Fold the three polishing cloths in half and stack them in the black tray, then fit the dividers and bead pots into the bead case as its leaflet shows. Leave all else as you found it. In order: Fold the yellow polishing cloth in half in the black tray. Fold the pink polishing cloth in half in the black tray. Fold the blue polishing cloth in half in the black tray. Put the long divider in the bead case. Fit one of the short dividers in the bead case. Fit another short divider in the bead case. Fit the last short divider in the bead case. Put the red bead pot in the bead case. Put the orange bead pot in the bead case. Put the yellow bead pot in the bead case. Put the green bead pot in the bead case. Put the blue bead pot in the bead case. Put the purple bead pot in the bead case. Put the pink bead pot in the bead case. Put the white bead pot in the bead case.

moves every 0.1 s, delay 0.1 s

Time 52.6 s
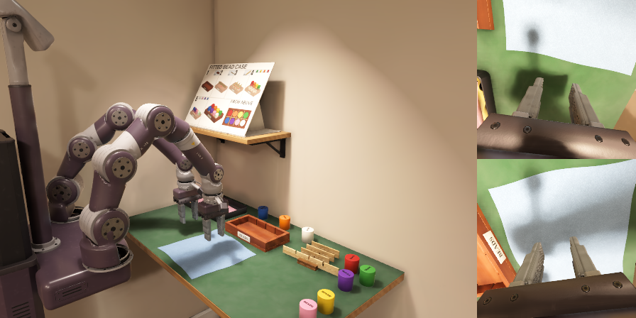C513 R479636527502600502421503439043e441531494 L451638562501600502421502439043e398535550

R513508466499500501500 L513509466
R510511472499500501500 L510511473499500500500
R506514481 L506514482499500500500
R503515489 L503515490
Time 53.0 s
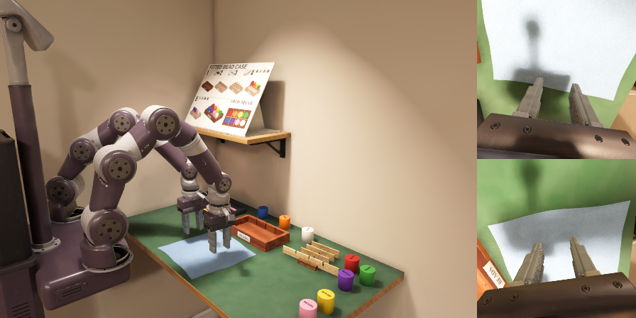C513 R484641514500600501421500439043e445532489 L456643549500600501421501439043e403539544

R501512495 L501512496
R500507498 L500507498
hold
L499500500
